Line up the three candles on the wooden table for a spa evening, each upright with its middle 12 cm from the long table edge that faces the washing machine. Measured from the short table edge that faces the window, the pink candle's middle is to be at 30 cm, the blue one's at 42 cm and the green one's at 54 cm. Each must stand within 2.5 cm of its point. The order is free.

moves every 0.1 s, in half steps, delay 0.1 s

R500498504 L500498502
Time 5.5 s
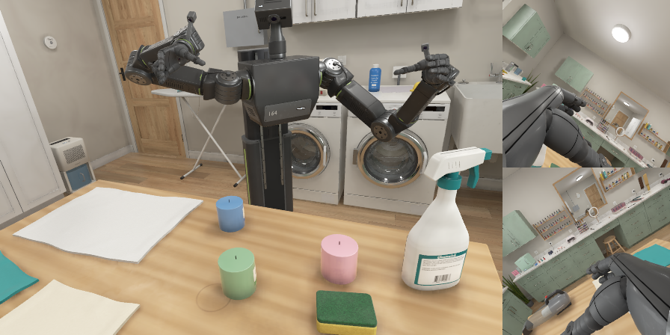C524 R453514433552533421416505447081t513490603i518589604m503590605r489590602l476588586e397519529 L588525435404500472474533591081t513510603i518411604m503411605r489410602l476412586e614587520

Rt500499500i500502500
Rt500493497i500508496m500505498r500502499
Rt499487493i500514492m500512493r500508496l499504497
Rt500483488i500519487m500517488r500515490l499509493
Rt499486489m500512491r500516489l498515486 L502500504
Ri500510491m500510492r500510492l499513488
Rt501496496i500504496r500507494
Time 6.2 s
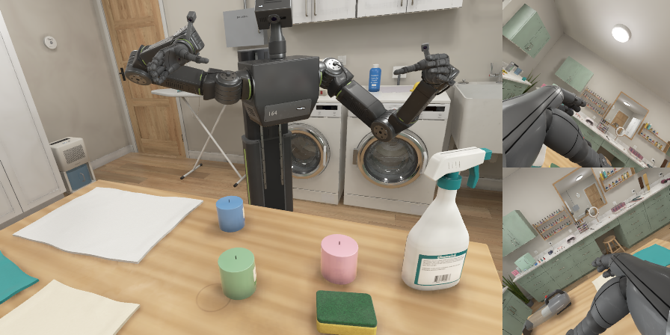C524 R453514433552534421416505447081t512471591i518608593m503606594r489606592l475598578e397519529 L588525435404500472474533591081t513510603i518411604m503411605r489410602l476412586e615587520

hold
Rr500503498l499503496
R504500500500498498500l499503496
R518502496502492486500l499503496
R544506488508482464500e496512468
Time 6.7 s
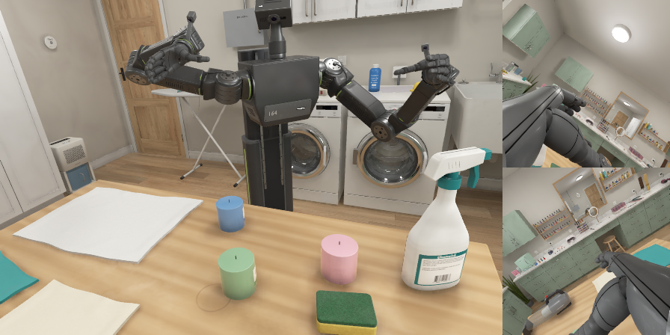C524 R454514433552533422416505446081t513469589i518610590m503611591r489611588l475603573e397520528 L588525435404500472474533591081t513510603i518411604m503411605r489410602l476412586e615587520

R578508478514468436500e496520448
R612504475525454406500e496532426
R640490475535442372500e501548406
R654464477549434340500e507564386 L500498502
R652432477565430312500e519576372
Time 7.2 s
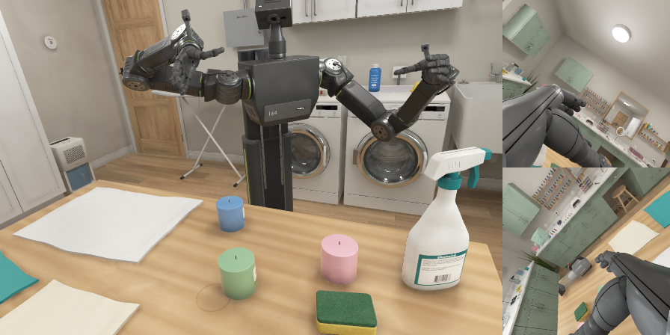C524 R470514430578511439441546433081t513469589i518610590m503611591r489611588l475604571e396524518 L588525435404500472473533591081t513510603i518411604m503411605r489410602l476412586e615587520

R628400469585428286500
R586380446607428267500
R535384408627430255500
R485420358645432247500
R455488310659438245500
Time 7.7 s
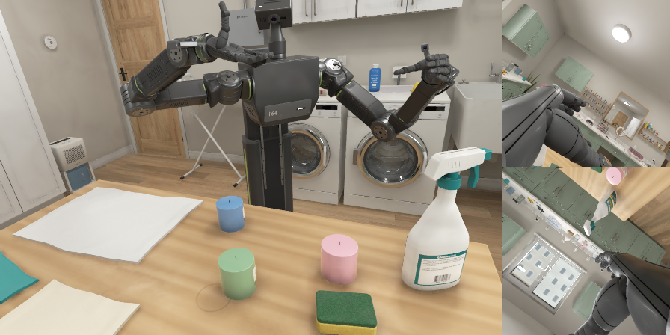C524 R493491419542425449583554489081t513469589i518610590m503611591r489611588l474604571e406547485 L588525435404500472473533591081t513510603i518411604m503411605r489410602l476412586e615587520

R449580278669446249500e631632387
R471680272673458261500e643626407
R513762298675472277500e648618429
R565816348673486301500e650608447
R610834413669498329500e648594463
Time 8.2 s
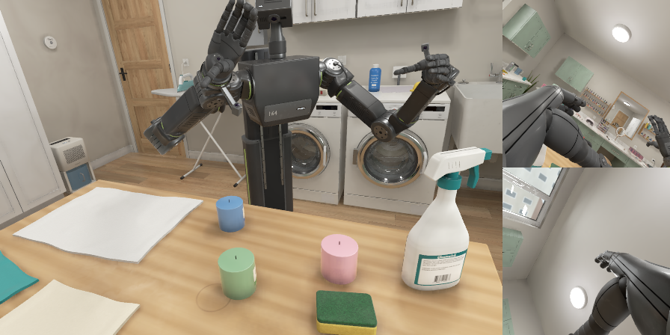C524 R485517375494512401541410487081t513469589i518610590m503611591r489611588l474605570e433571467 L588525435404500472473533591081t513510603i518411604m503411605r489410602l476412586e615587520

R638820477659506361500e638580477
R648780527645510391500e624564489
R638726557622510419500e604548497
R614664565596508445500e582534500
R578606554564504466500e556520500
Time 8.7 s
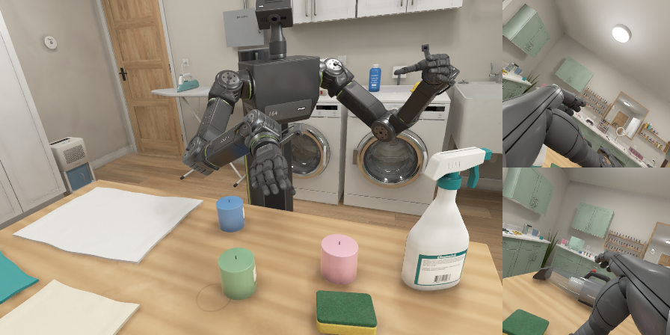C524 R509573372534578448474455415081t513469589i518610590m503611591r489611588l474605570e452583465 L588525435404500472473533591081t513510603i518411604m503411605r489410602l476412586e615587520

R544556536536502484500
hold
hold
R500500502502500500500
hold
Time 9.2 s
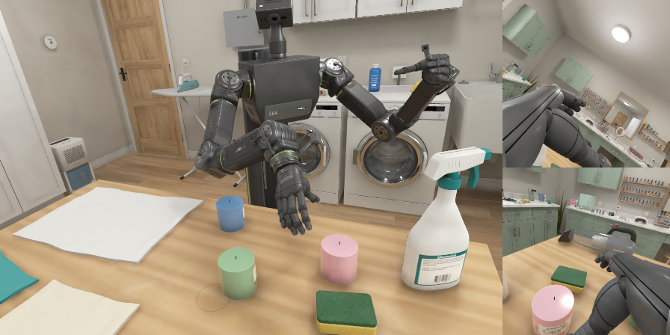C524 R520587380546584471467486407081t513469589i518610590m503611591r489611588l474605570e459585465 L588525435404500472474533591081t513510603i518411604m503411605r489410602l476412586e615587520

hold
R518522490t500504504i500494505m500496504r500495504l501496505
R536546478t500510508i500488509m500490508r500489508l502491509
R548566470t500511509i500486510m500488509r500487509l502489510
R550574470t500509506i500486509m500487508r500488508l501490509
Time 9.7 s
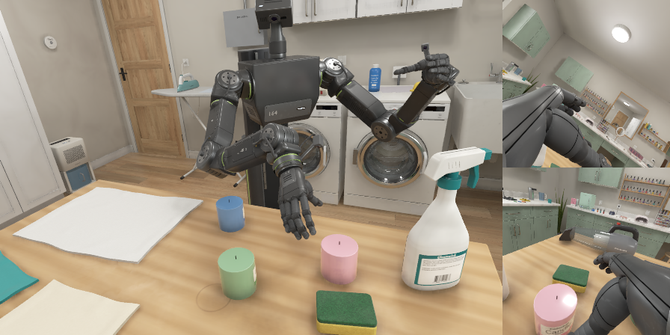C524 R523591377546584472468486406081t513475594i518602597m503604596r489604593l476598577e464586465 L588525435404500472474533591081t513510603i518411604m503411605r489410602l476412586e615587520

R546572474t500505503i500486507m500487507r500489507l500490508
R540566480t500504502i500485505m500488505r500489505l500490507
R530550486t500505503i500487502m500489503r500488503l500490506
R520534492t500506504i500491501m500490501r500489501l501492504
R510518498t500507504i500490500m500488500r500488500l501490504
